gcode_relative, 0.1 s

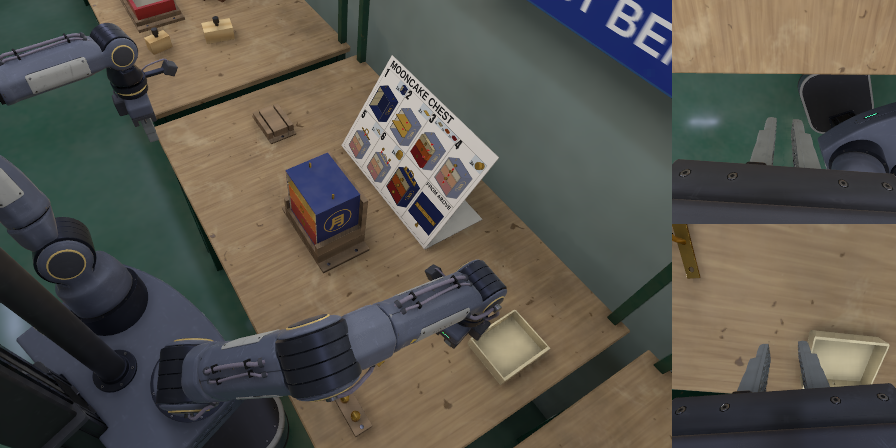R 464 -516 115, 6 -2 -100, 99 -10 7, 30. L 363 268 261, 0 0 -100, -42 -91 0, 16. Base. Camera 27 -556 1023, 44 36 -82, 64 -77 0

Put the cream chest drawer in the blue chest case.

T1 G91 G1 X4.2 Y-22.9 Z-6.5 A1.2 B0.4 C-2.4 S30.1
T2 G91 G1 X0.0 Y-0.4 Z0.1
